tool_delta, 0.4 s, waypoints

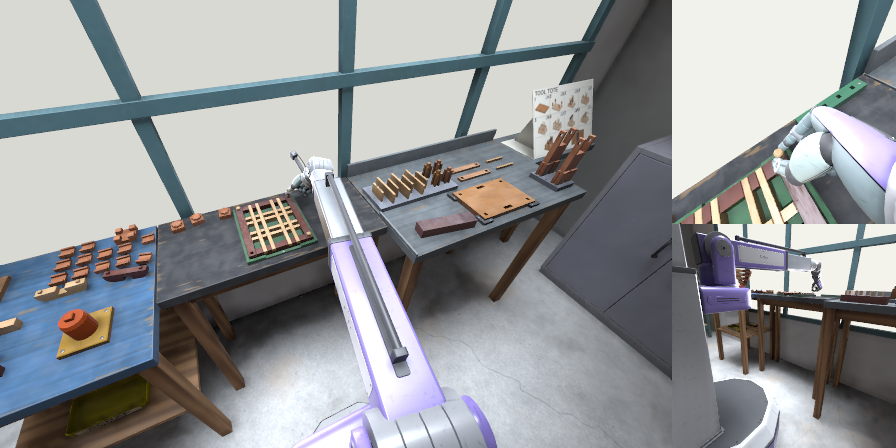R -171 615 838, -75 66 2, 33 35 88, 0, tips 14 37 123, 16 62 122, 7 32 69, -8 28 64, -17 31 57. Base. Camera 1487, 0 68 73, 100 0 0

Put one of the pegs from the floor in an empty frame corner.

R499501502500500500501t500509497i501491498m500500501r500500499l500499501 B500500500
